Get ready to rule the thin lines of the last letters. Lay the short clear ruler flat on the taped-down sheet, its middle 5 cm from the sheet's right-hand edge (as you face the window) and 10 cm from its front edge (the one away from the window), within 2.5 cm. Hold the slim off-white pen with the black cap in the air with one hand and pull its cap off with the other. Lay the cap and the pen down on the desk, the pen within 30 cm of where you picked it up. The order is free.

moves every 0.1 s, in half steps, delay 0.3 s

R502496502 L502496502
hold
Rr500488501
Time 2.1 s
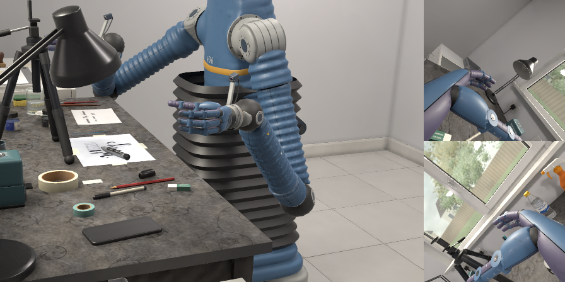C517 R390566721500487401400502500116t515473639i523611642m506611642r489611637e391637874 L485589593404487474474500596116t515527639i523389642m506389642r489389637e577685701

Rr499450491
Ri501500500r500427464
Rr502437437
Rr502470444
hold
Rr501500491
hold
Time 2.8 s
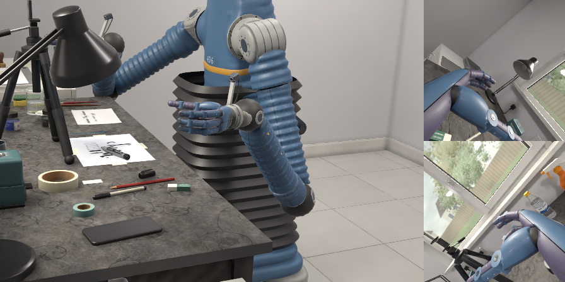C517 R390566721500487401400502500116t515473639i524611642m506611642r489548616e391637874 L485589593404487474474500596116t515527639i523389642m506389642r489389637e577685701

R502498502502498502500t500503501i500496500m500496500r500500499
R502500502506496503500t500507502i500493500m500493500
R504504498511492507500t500510502i500490500m500490500
R507506495517486512500t500511502i500490500m500489500
R507510493523482513500t500510504i500489500m500489500
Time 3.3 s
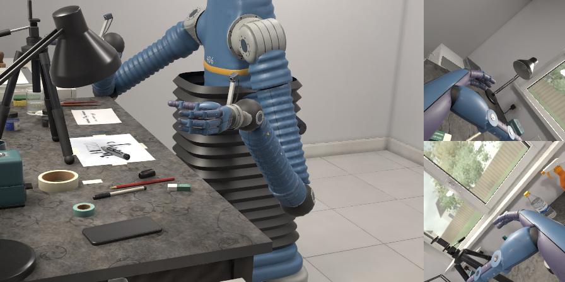C517 R390567720500488401400502499116t515473639i524610642m506610642r491532571e391636874 L485589593404487474474500596116t515527639i523389642m506389642r489389637e577685701

R507510493526478515500t500510502i500489500m500489500e461410540
R509512491528478515500t500511500i500489500m500489500e460404535
R509510489528478515500t500511498i500489500m500489500
R509510489528478515500t500501498i500489500m500489500
R509510489528478517500t500501500i500489500m500489500
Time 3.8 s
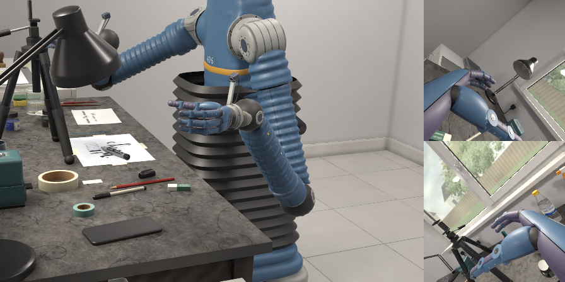C517 R392570719512502401401495488093t515487643i524595642m506595642r491532571e385622881 L485589593404487474474500596116t515527639i523389642m506389642r489389637e577685701

R511512489528478517500t500503498i500489500m500489500
R509512489530478518500t500508499i500495500m500495500
R510510487530478518500t500507501i500495500m500495500e472402495
R512510487528478517500t500508501e475404487
R512510485528478515500t500509501
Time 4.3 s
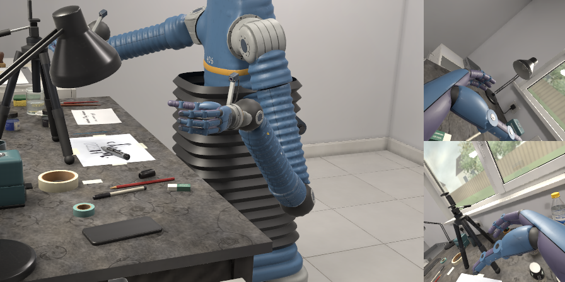C517 R396576715530532410408486465065t515496643i524576642m506576642r491532571e376600885 L485589594404487474474500596116t515527639i523389642m506389642r489389637e577685700

R512512485528480515500t500500499
R512510485528480517500t500511502i499494498m500494498r500500498
R512512485530478518500t500502500i499500500m501500500r500500499
R514512486530478518500t500502500i500501500
R514512486528478517500t500500499m500503501r500500501
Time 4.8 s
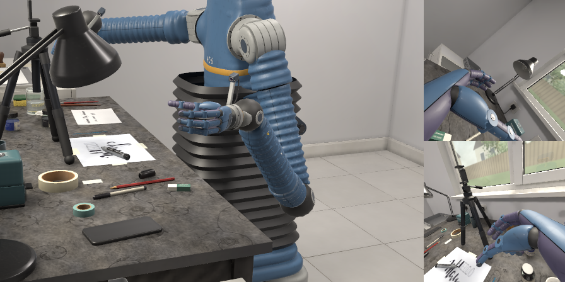C517 R398581712538556427418485445049t515507644i524571642m506571642r491532571e370576881 L485589594404487474474500596116t515527639i523389642m506389642r489389637e577685700

R514514486526478517500e492440449
R514512486524478517500
R516514486520478518500
R514522488514476522500
R513524489507474525500
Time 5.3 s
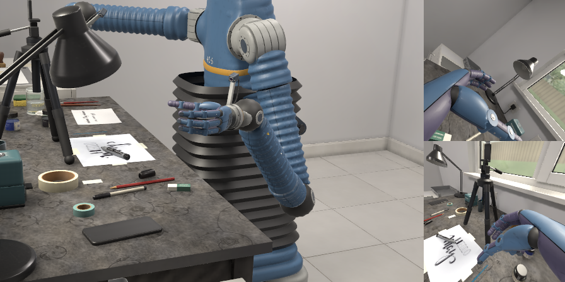C517 R402587709540580455434491426044t515512644i524571642m506571642r491532570e366559870 L485589593404487474474500596116t515527639i523389642m506389642r489389637e577685700

R515522490503474527500
R517522490499472526500
R517526490497472526500
R515528490497472526500e499498476
R515526492499472526500e499492476
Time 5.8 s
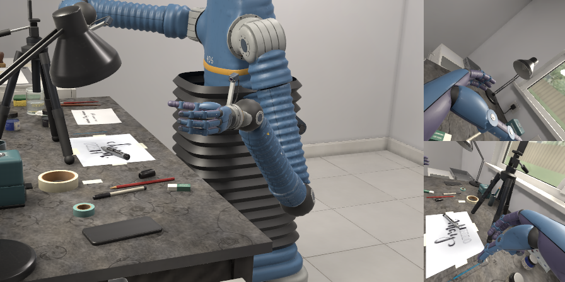C517 R405594706530591473454489412043t515513644i524571642m506571642r491532570e365553860 L485589593404487474474500596116t515527639i523389642m506389642r489389637e577685701

R517524492499472526500
R517526492499470524500
R517526492499470526500
R515526492497472526500
R517528492497472526500
